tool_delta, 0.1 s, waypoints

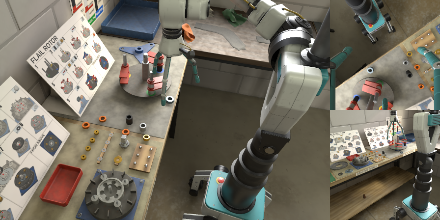R 56 598 688, 7 100 2, -98 7 -20, 175, tips 0 -96 200, 83 48 200, -84 48 200. Base. Camera 1624, 4 73 68, 100 -5 0

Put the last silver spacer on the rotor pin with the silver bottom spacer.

R499500499500500500477t500515500i488493500m513493500 B500500500
